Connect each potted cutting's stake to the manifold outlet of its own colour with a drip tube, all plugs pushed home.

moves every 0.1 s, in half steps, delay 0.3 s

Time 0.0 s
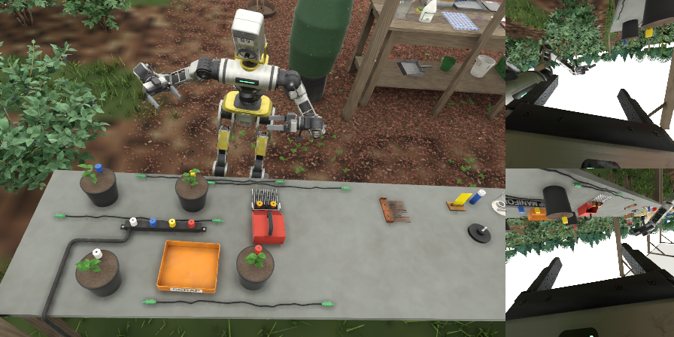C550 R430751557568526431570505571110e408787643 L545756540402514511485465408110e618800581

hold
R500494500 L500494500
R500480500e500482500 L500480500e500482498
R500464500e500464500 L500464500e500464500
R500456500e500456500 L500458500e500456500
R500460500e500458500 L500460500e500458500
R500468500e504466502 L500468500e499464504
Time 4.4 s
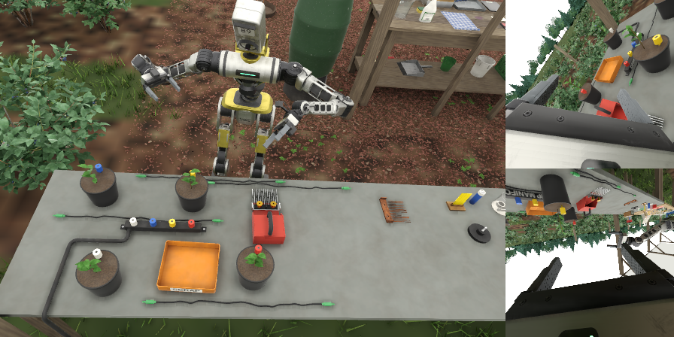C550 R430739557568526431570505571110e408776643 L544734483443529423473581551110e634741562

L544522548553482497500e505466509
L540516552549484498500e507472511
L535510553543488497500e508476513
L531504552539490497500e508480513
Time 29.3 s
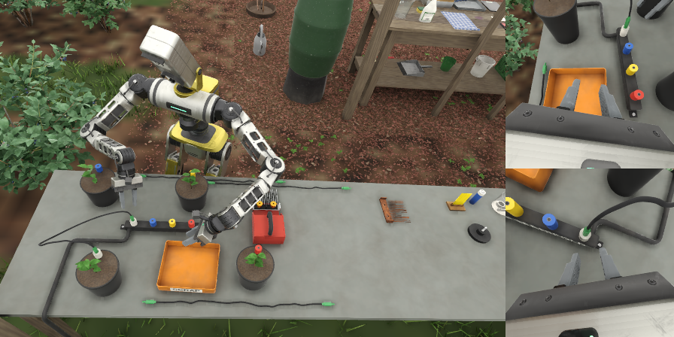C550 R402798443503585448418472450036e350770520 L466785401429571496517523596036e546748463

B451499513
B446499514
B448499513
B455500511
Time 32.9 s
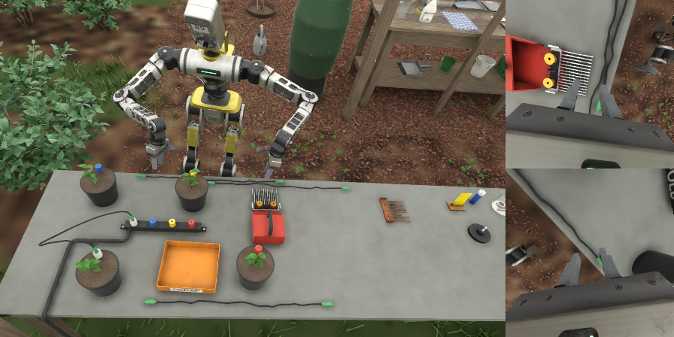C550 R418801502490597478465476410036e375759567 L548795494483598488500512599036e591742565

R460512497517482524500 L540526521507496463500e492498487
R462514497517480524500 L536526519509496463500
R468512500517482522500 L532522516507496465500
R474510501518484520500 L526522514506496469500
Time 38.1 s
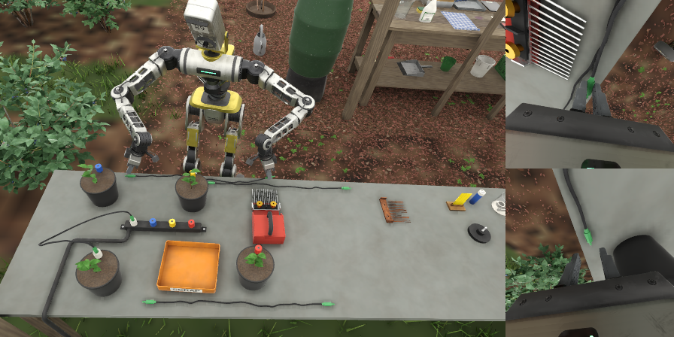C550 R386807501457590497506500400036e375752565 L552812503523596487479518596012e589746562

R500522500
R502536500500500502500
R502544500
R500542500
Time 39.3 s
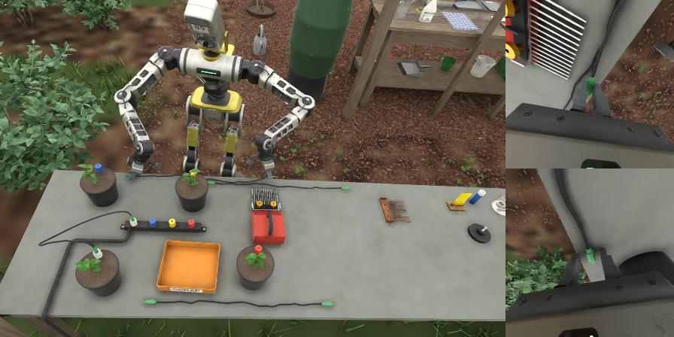C550 R386820501456590497507500400036e377758565 L552812503523596487479518596012e589746562

hold
R500498500 L500498500
R500490500 L500492500
R500480498500502498500 L496482498498498502500
R504466499499502494500 L487474490495496505500
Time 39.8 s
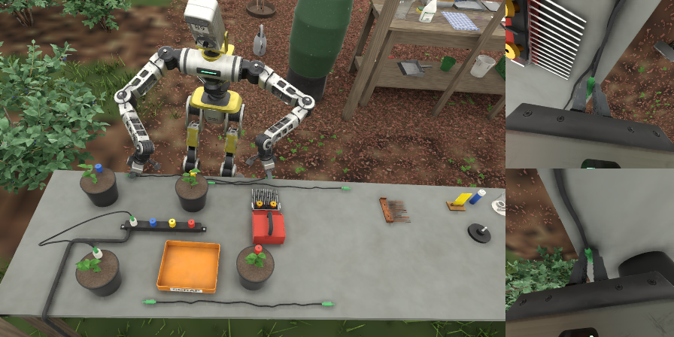C550 R386820501456590497507500400012e377758565 L552812503523596487479518596012e589746562

R506454497498504486500 L476470483493492511500
R511448493495506477500 L459474473488488517500
R515446490496506471500 L446480463483484522500
R518448488496508467500 L441484458481482524500
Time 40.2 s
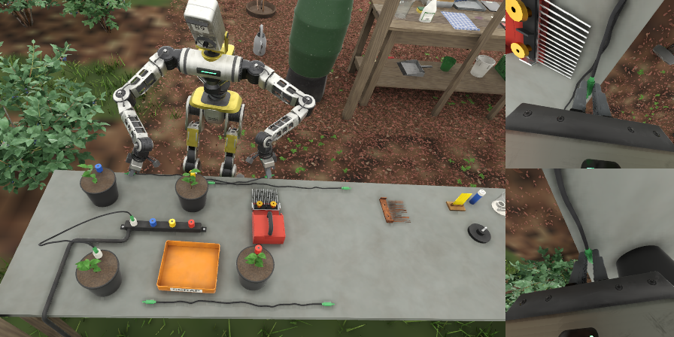C550 R387814501459591497506499400012e376756565 L551807502521597485476520595012e589745562

R518448488494508465500 L439482458479480525500
R520448488492508465500e483480508 L439476458479480525500
R520448488494508467500 L439470458479482525500
R518450486494508467500 L441468456479482525500
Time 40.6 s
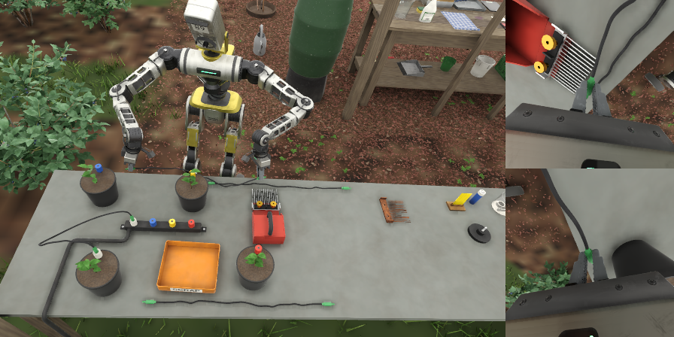C550 R391802498480598495499495400012e373753567 L539803494507596474460527588012e587746559

R518450486494508465500 L441464458478482527500
R518448486494508465500 L441458458478480527500
R520448486494508467500 L441454460481480526500
R520448484494508467500 L443448458481482526500e479498479
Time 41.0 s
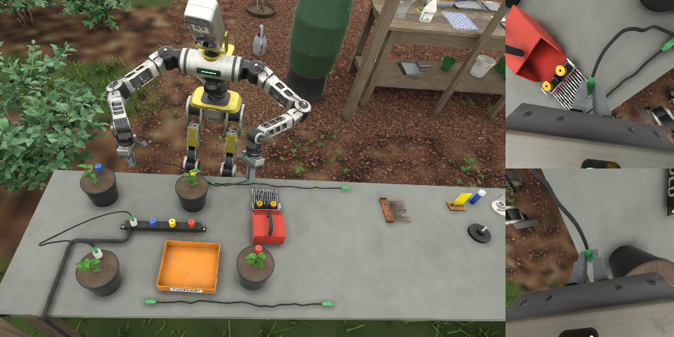C550 R395791495506599491491491401012e370749568 L525796484494591459442530576012e583748555

R520446484494508465500 L445444459479482525500
R520446484494508465500 L445438461479480525500
R520446484494508465500 L443434460479480525500
R520446482494508465500 L443430460479482525500
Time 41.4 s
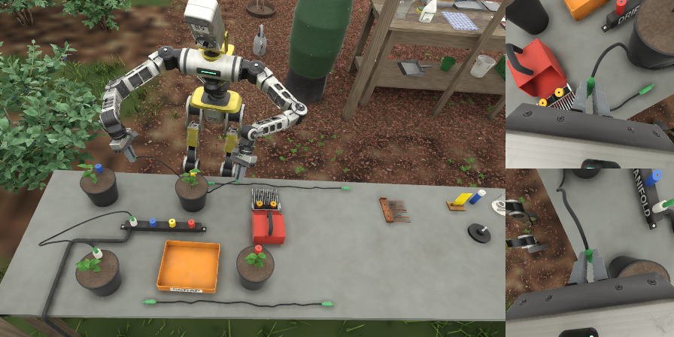C550 R399779492530594485483490402012e369748568 L513785475483581444426528561012e579749551

R518446482494508467500 L445426461479482525500
R518446482494508467500 L446422463479480525500
R518444482494508467500 L446418463481480526500
R518446482494508467500 L450416465481482524500e451486471
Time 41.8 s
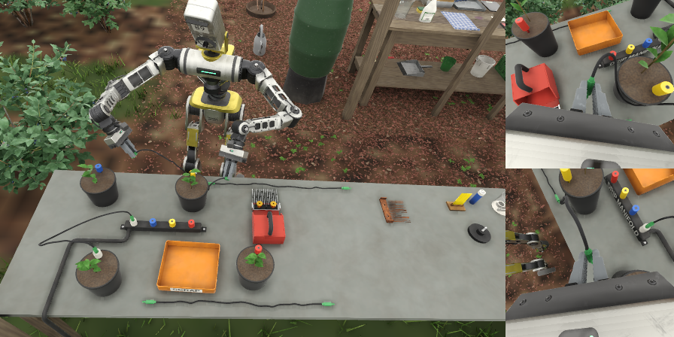C550 R403767489553582479474492404012e370747568 L500771466478567429413520546012e571749545

R516452484494508469500 L454420468481484522500e451482473
R511464489495506477500 L467438476486488516500e462486481
R507478493498504486500 L480462485491492511500
R505490495499502492500 L491480493
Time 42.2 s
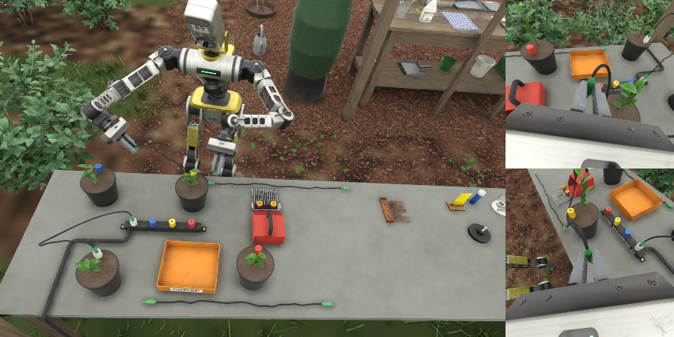C550 R408755485570566472467495406012e371747567 L489752458479552417405509530012e561747539

R502496498 L496494499498498502500
L500500500
hold
hold
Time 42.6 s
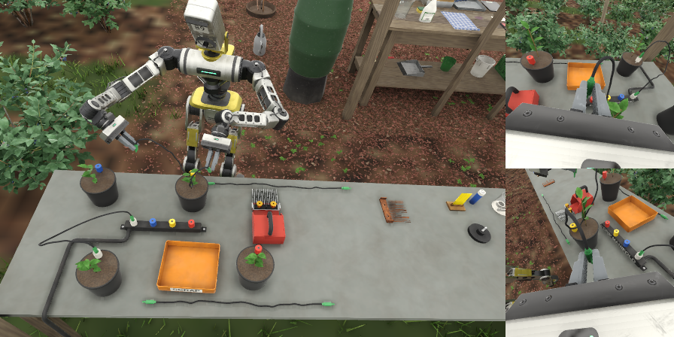C550 R409751483576558469464497407012e371747566 L484745455480545413403504525012e555745536

hold
B501500495
B506500481
R498502500 B511500463
L494502499 B514499451
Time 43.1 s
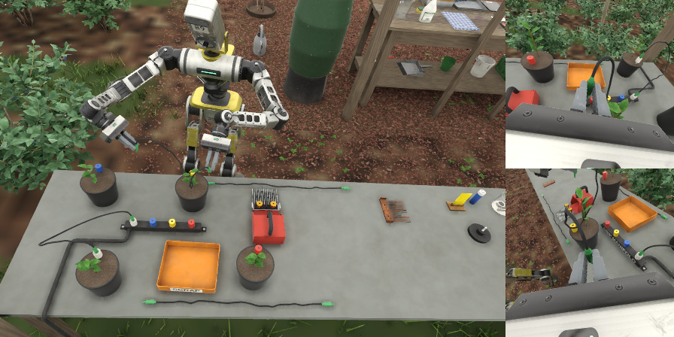C550 R409750483576558469464497407012e371748566 L484745455480545413403504524012e555745536

R496502499 B515499450
R498498502 B512500460
B507500477
L504498501 B506500488
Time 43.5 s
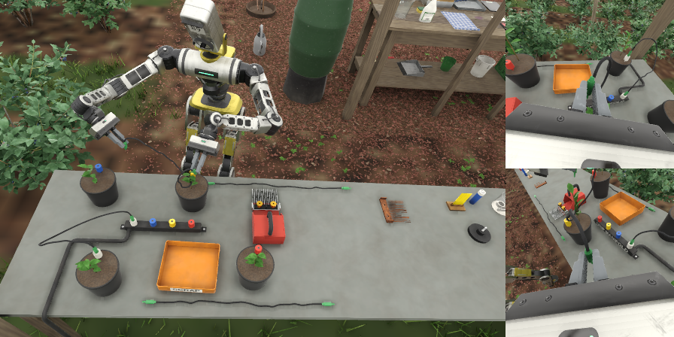C550 R394751487572558462455497411012e365748573 L467745451471545415406504534012e544746525

R504498501 L504498501 B516500481
R498500498 L498502500 B530499467
L493504495 B537498459
L492502497 B532499463
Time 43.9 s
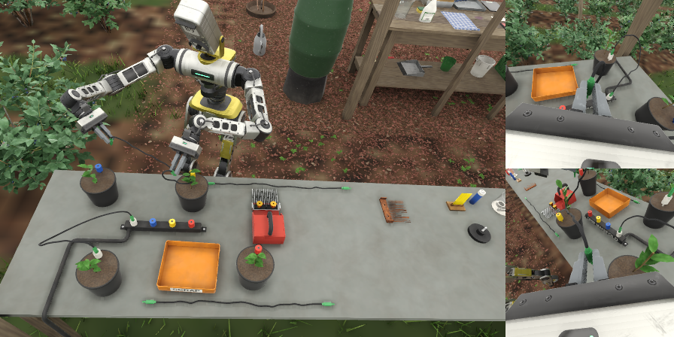C550 R382751490568558456448497415012e360748579 L451745449464545418409504542012e535745515

B518500479
L505494505
R506496503
hold
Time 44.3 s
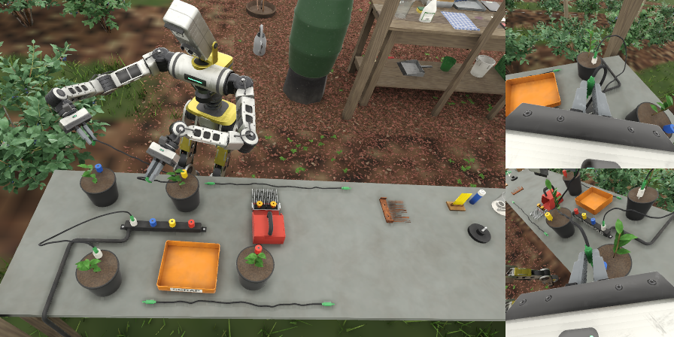C550 R363751488564558449439497421012e352747578 L427746439456545423414504551012e518746496

L500502498
hold
hold
hold
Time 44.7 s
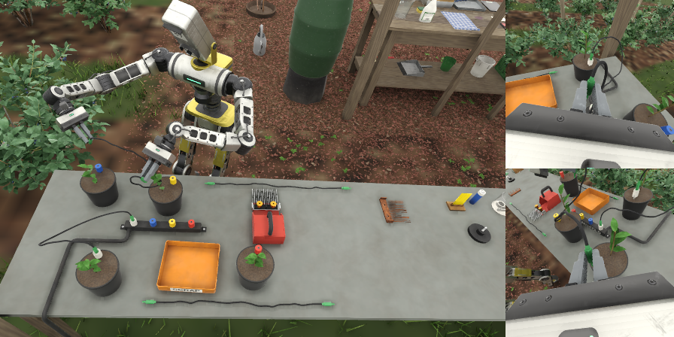C550 R362750488563558448438497422012e351747579 L426745439455545423415504552012e517746495

L501516496498496500500
R500502498498502498500 L501534490498488502500
R503506494497504496500 L504560484496478503500
R503508492497504494500 L504582482494472503500
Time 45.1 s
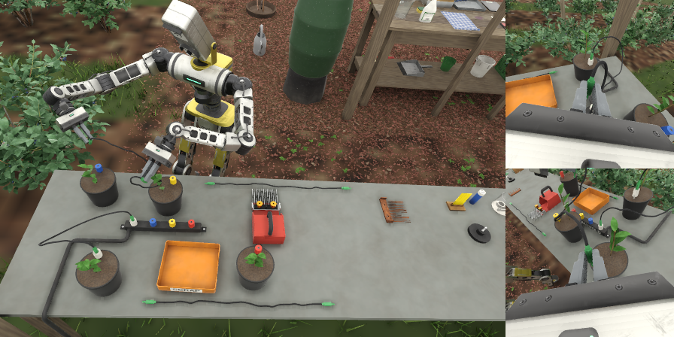C550 R362751488563558448438497422012e351748579 L426745439455545422414504552012e517746495

R505512493495506491500 L505592480492468503500
R505516491495506491500 L504592482494464503500e456542514
R502522486495506491500 L500616486494462503500e449548520
R495506491502498500500 L495508491500502500500e504502501
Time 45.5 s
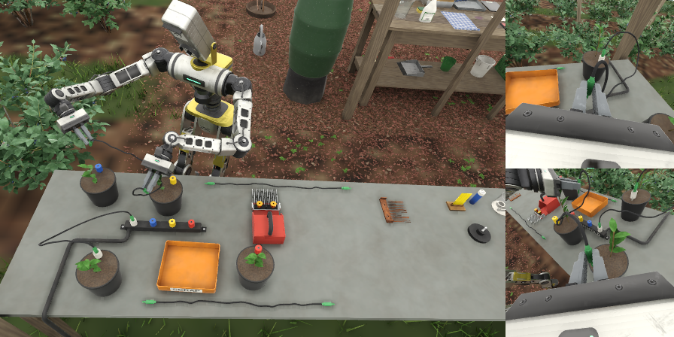C550 R363752487563554445436498423012e351749579 L427759435468540414407504536012e514753496

L491512493504510502500
hold
hold
hold
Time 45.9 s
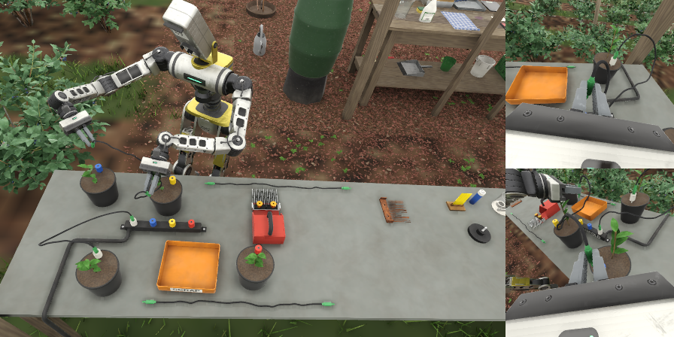C550 R364753487564552443435497424012e351752580 L428760434480544413403505525012e507754497

R501500496 L499508496
hold
R500502498
hold
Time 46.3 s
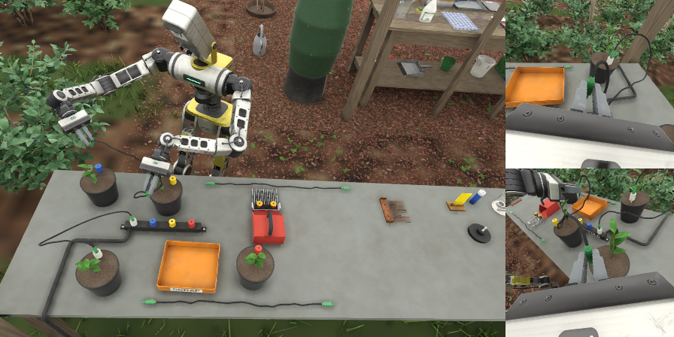C550 R363753487564552444435498424012e351751580 L428760434477542412404504528012e509754497

R500500498 L501508496
R504496499 L502500496
R514490498 L504490497
R527478497 L508468499
R537468497 L512446504
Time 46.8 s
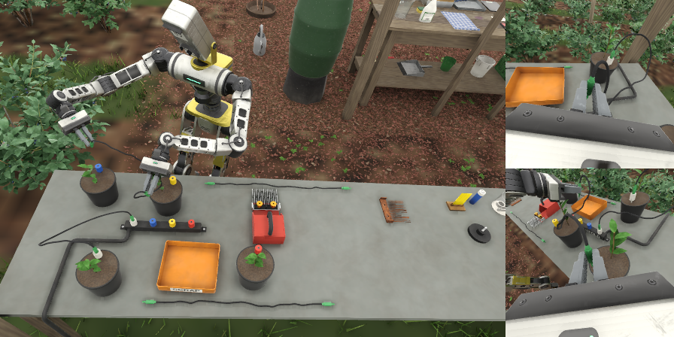C550 R363753486564552444435498424012e351751580 L428760434477542412404504527012e509754497

R545460498 L515436506
R547458498 L517432508e507466493
R540456499 L526434514e519462492
R533456498 L536440517e525474495
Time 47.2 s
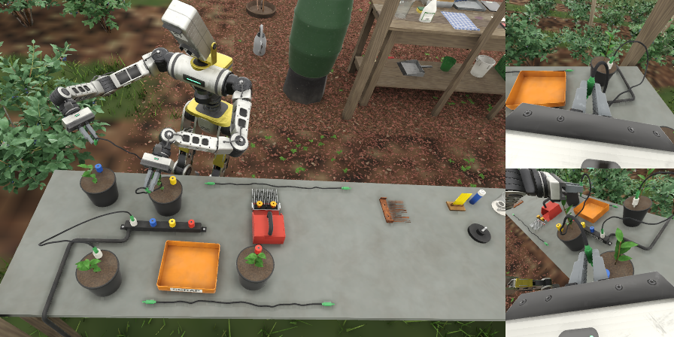C550 R369748486564553444435498424012e351751579 L429753434477541412404504527012e510751496

R524458499 L544448522e531484498
R516458498 L549454527e538482499
R512458500 L553454529
R512458500 L555454529
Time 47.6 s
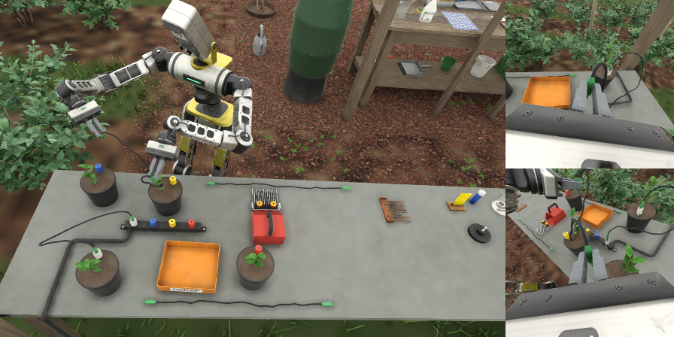C550 R377739486564553444435498424012e352748577 L435739436477541412404504527012e514745495

R506458499 L555456527
R500458500 L555458525
R490456501 L556456521
R484454502 L558456518
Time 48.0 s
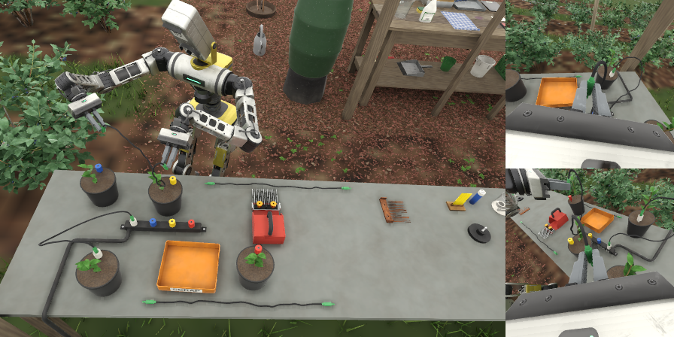C550 R381728485564553444435498424012e353742574 L448728444476541412404504528012e523741495

R477454503 L560458516
R473454503 L559458514
R473460503 L553462513
R477466503 L545470510
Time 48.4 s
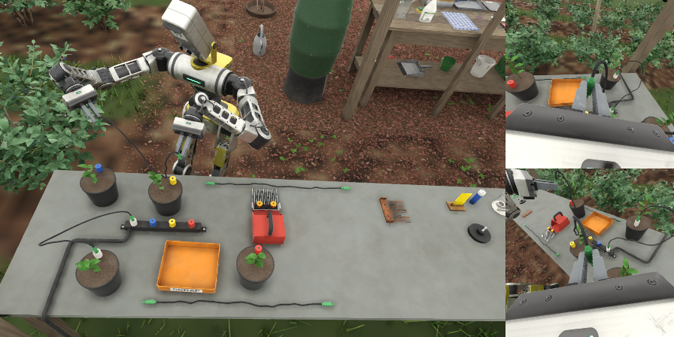C550 R378718486564552444435498424012e354736572 L461718448477541412404504528012e532738496

R484476502500502500500 L531478508e525486507
R492484501 L520486505
R496494499 L510494501
L502498500
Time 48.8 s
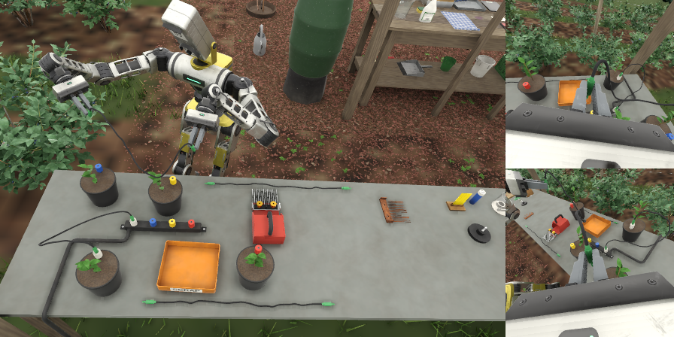C550 R373710486564552444435498424012e356727570 L472710451477541412404504528012e539734499

hold
hold
hold
hold
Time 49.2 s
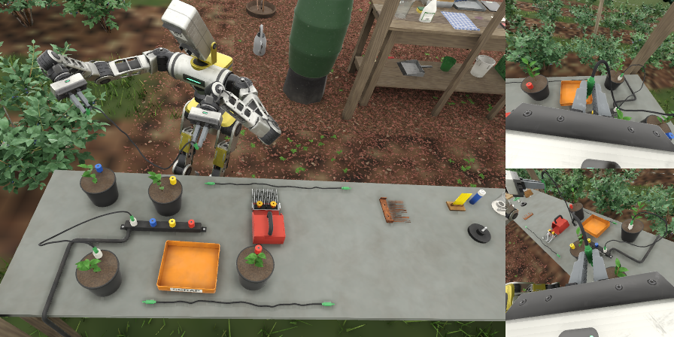C550 R372708486564553443434498424012e356725570 L474709451477541412404504527012e542733500

hold
R500500498
hold
hold
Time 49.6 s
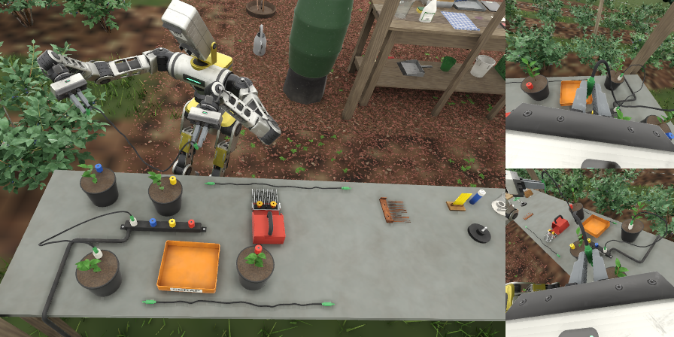C550 R372708486564553443434498424012e356725570 L474709451477541412404504527012e542733500

hold
hold
B500500501
B500500509
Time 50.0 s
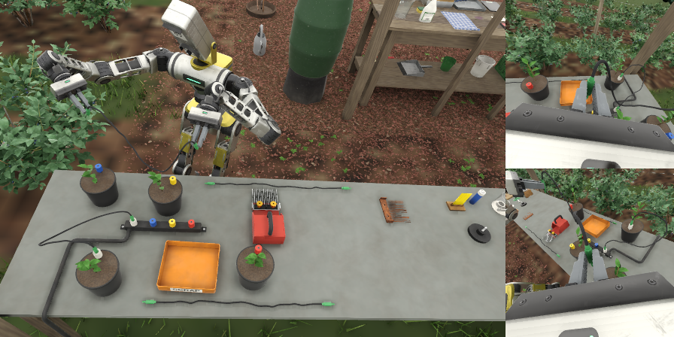C550 R372708486564553443434498425012e356725570 L474709451477541412404504527012e542733500

B500500524
R504500499 L504500499 B500500536
B500500536
B500500523
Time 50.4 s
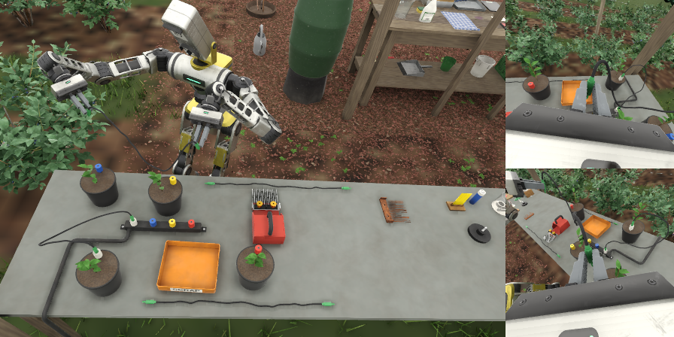C550 R374708484565552445436498423012e356725569 L476709452479541412403504525012e543733500

B504500512
R494500503 L496500501 B516500518
R498502498 B531501535
L501504492 B544502550
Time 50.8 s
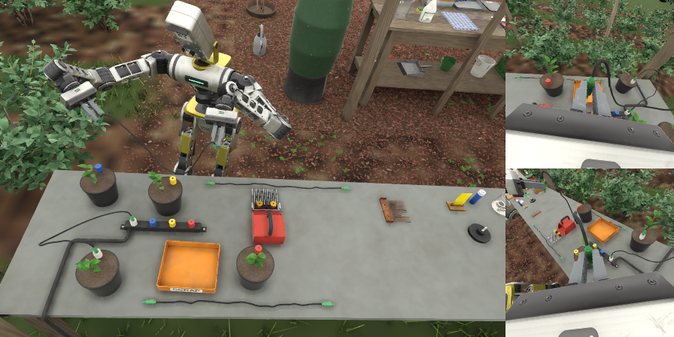C550 R386708476569553451443498418012e361725558 L490709453486541410402504517012e553733508

B549503556
R502500498 L502500498 B545502553
B534501541
R499496504 B519501523
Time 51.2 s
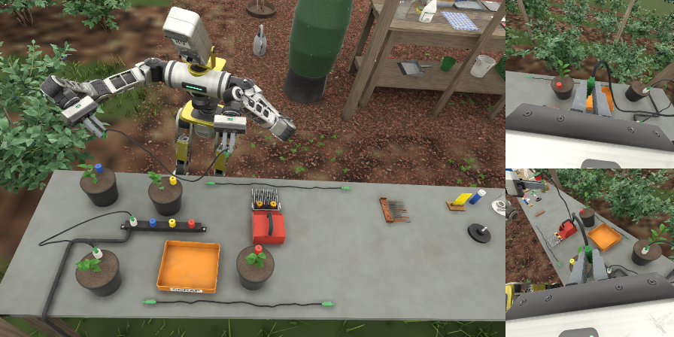C550 R397709453575553459453498412012e362726536 L504709442497541409400504505012e558733505

R495496505
L497498506
L496498503
hold
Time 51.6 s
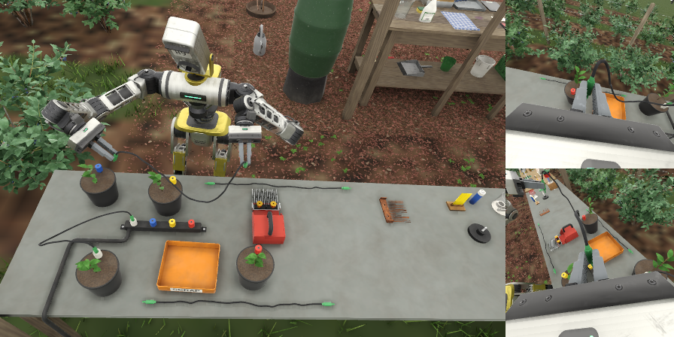C550 R410709433579553468463498407012e367725508 L517709434507542409400504495012e565733502

hold
hold
hold
hold
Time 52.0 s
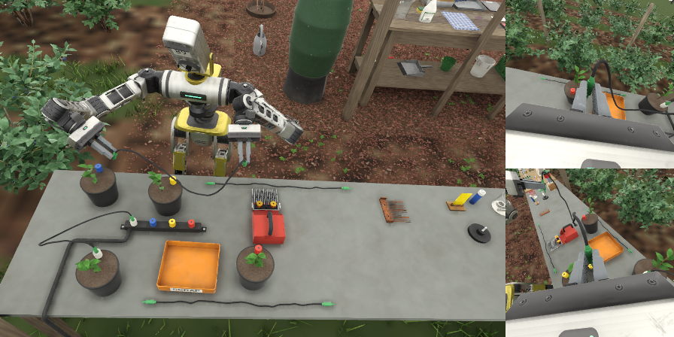C550 R409708435578552467462498407012e367725509 L516709435506541409400504495012e565733502

R512506500500504500500 L505504495500502500500
R529516498498508500500 L512510487500504500500
R551528497498514498500 L521518475498508502500
R567538495496522498500 L527524465498514502500
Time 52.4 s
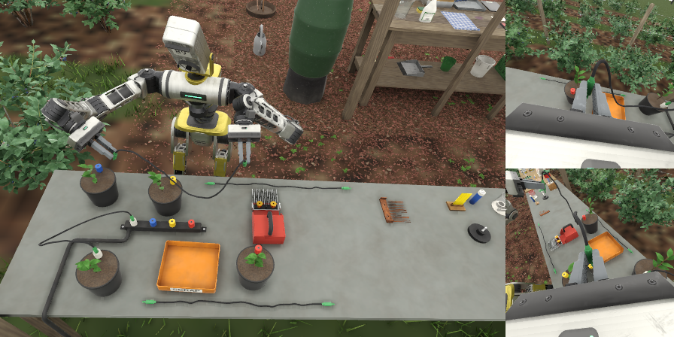C550 R410709435578552467462498408012e367725509 L516709434506541409400504495012e565733502

R577546494496526498500 L531530462498516502500
R583552497496528498500 L531532460498516502500
R583554497494528497500 L532534458498516502500
R581556496495530495500 L530536457498518502500
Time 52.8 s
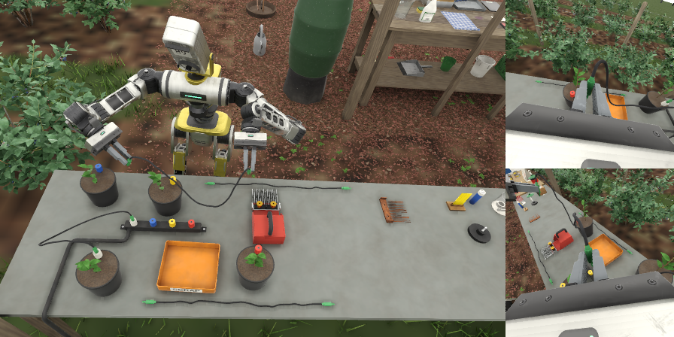C550 R422716434573551455450496414012e365734509 L521714428499541409400503503012e569736506

R579558496495532495500 L529538459496520501500
R575560498494532497500 L529540459496520501500
R571564497494534497500 L527542461498520502500
R565566496495536495500 L523542463498520504500
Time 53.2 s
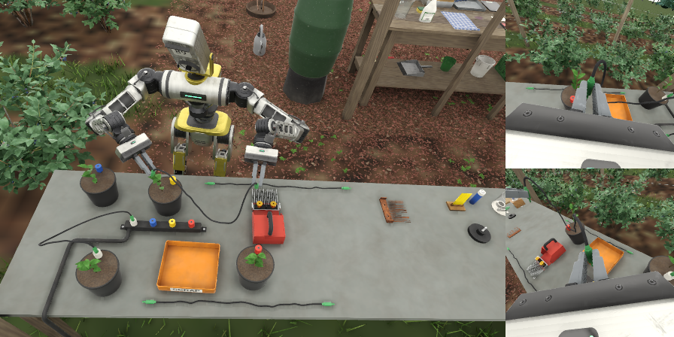C550 R440728433562547438431495427012e366744509 L528721419486539409401502516012e574741512

R559566498495536495500 L519544462498520504500
R553566499494536497500 L519544464498520502500
R545566498494536497500 L514546468496520501500
R538566499494536497500 L512546471496520501500
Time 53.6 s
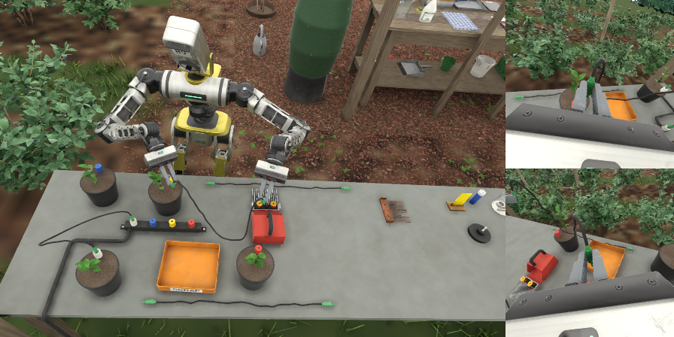C550 R454740432548544424417494445012e375753507 L533730411473537411404501530012e577745516

R532566500494536497500e562538502 L510546473498520502500
R526566501492536497500e562536506 L507546477498520502500
R518568500492536497500e559536510 L503548478496520501500
R512568502495536495500 L501548480496520501500
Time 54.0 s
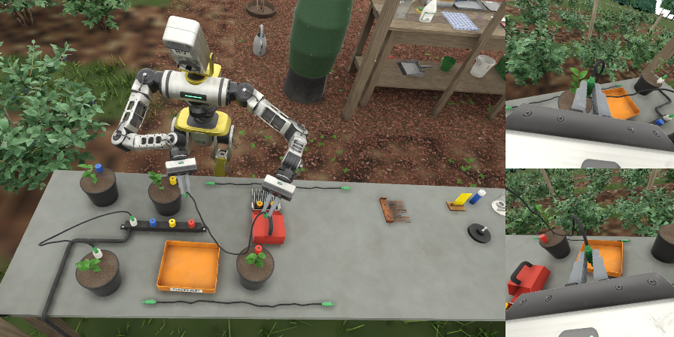C550 R466757432523539411404495473012e389763505 L537741403457534416411500546012e575749515

R505568505495534495500 L498550482498520500500
R501568506494534497500 L496550485498520500500
R495562505494532497500 L494544487498518502500
R493558505494528497500 L493542489498514500500
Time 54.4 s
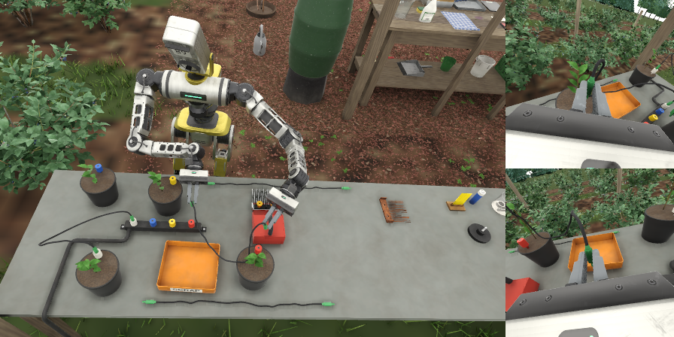C550 R470772433499534406400497500012e403771507 L538752398444531423419500559012e570754511

R491550505496522499500e531512512 L491536493498510500500
R491542505498516500500e521506507 L493530495500506500500
R492528503500512498500 L497522496
R494518501 L497512496
